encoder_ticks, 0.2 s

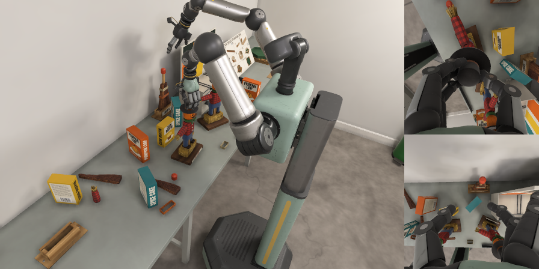R joints 135 21 -122 64 -75 29 -140, 713 -225 484, 42 3 -91, 4 -100 -2, 62, tips 0 -41 145, 23 102 129, 0 39 147, -23 102 129. L joints 145 1 -130 101 -41 47 -10, 483 -10 329, 0 0 -100, 93 -37 0, 35, tips 0 22 143, 23 -18 145, 0 -31 147, -23 -19 145. Torso joints 728. Base. Camera -85 1009 1095, 33 -70 -63, -88 -47 6
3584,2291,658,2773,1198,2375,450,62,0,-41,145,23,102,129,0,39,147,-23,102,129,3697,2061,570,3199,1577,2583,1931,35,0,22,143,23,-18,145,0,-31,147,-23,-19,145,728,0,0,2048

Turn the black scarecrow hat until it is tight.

3583,2290,658,2772,1198,2376,449,62,0,-41,145,23,102,129,0,39,147,-23,102,130,3694,2059,568,3207,1584,2575,1609,20,0,4,136,23,-12,143,0,-12,143,-23,-13,144,728,0,0,2048
